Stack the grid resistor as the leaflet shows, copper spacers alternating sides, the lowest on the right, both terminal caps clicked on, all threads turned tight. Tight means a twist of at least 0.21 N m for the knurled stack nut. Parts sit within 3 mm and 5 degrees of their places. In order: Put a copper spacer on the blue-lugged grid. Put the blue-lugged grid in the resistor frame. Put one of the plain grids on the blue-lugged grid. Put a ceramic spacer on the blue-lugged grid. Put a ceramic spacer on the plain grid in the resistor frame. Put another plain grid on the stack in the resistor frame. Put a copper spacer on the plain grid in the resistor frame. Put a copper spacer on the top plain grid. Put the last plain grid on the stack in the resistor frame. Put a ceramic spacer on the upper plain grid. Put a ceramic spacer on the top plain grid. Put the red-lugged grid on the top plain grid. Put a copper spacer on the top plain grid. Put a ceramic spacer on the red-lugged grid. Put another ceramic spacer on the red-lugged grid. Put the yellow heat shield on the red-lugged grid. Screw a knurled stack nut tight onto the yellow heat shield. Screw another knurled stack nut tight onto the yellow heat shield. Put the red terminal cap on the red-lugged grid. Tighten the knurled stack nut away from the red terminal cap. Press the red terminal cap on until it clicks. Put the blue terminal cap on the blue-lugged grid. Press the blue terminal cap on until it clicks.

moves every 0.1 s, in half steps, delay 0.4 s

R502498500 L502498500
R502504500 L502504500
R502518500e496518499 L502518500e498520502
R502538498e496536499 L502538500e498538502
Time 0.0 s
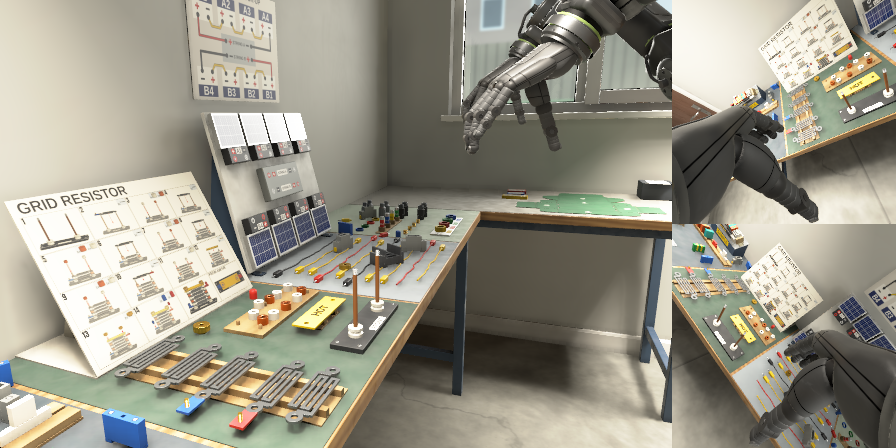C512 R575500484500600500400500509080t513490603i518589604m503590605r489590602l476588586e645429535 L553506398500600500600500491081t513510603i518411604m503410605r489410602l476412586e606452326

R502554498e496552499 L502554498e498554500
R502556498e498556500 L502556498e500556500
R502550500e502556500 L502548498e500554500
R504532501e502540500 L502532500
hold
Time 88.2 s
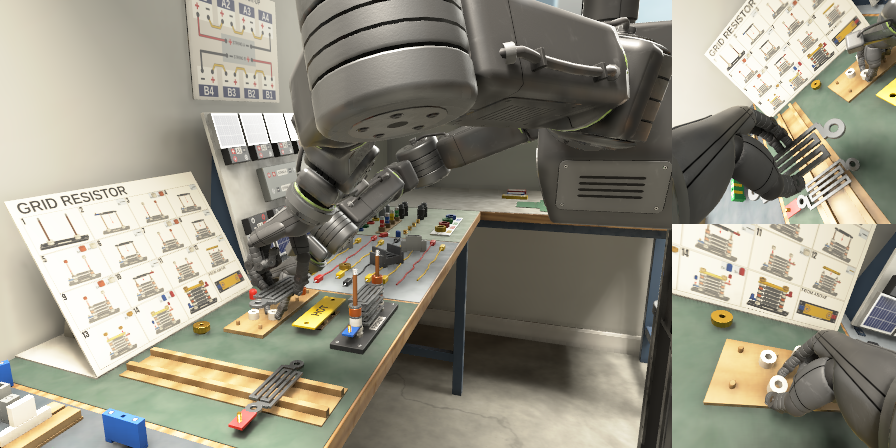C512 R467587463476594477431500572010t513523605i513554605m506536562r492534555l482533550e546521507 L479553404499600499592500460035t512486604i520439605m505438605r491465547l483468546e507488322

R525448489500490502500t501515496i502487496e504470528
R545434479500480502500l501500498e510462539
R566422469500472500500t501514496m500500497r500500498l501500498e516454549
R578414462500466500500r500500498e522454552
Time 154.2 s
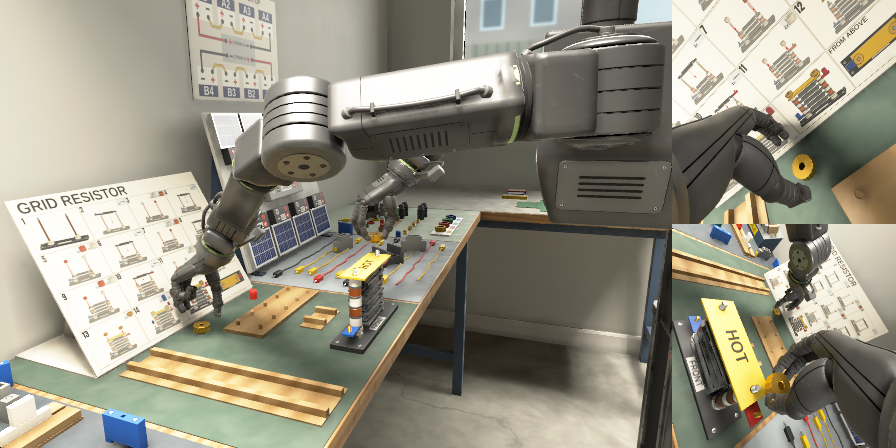C512 R516552471496599510401498488021t513521604i520553605m505555605r492536547l482535543e569486536 L435580453500600500592500461058t513496605i519426606m506426606r492466555l482468550e491501385

hold
hold
hold
hold
R503500495
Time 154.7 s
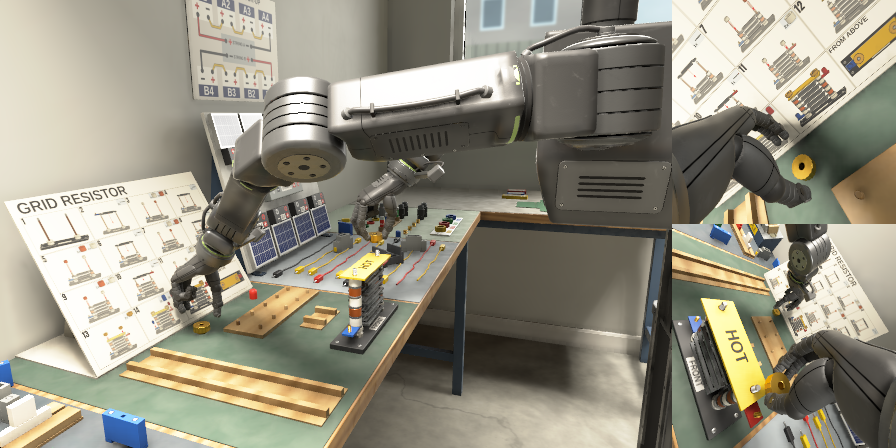C512 R516552471496599510401498488021t514521604i520554605m505555605r492536547l482535543e569486536 L435580453500600500592500461058t513496605i519426606m506426606r492466555l482468550e491501385

R506500489502502500500
R507502485
R507502485t500517495 L502500498
R506504489
R504506493
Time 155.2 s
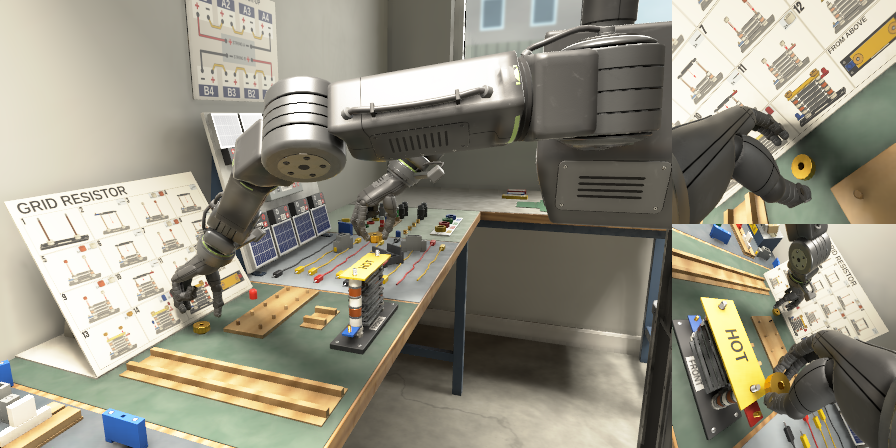C512 R516552471496599510401498488021t514521604i519554605m505555605r492536547l482535543e570486536 L436580453500600500592500461058t513496605i519426606m506426606r492466555l482468550e491501385

R503508497
R502508498
R502510498
R502510498
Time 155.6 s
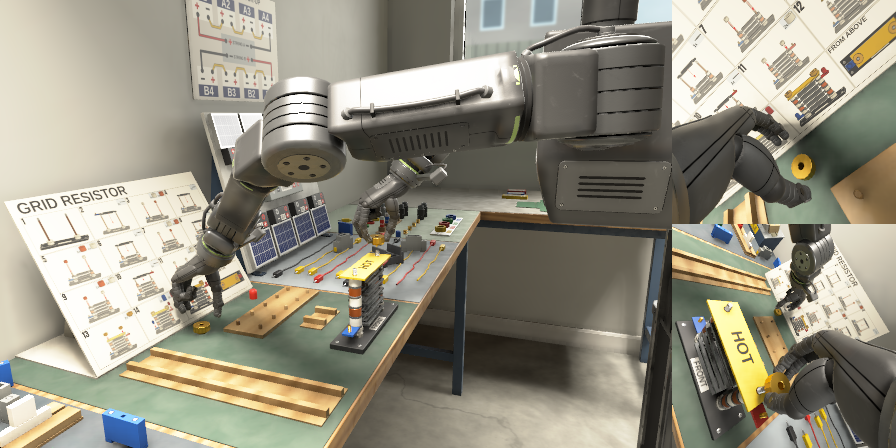C512 R517553469496599511401498488021t514521604i519554605m505555605r492536547l482535543e567487535 L436580453500600500592500461058t513496605i519426606m506426606r492466555l482468550e491501385

R500512498
R500512498t499517495
R502512498
R502512498
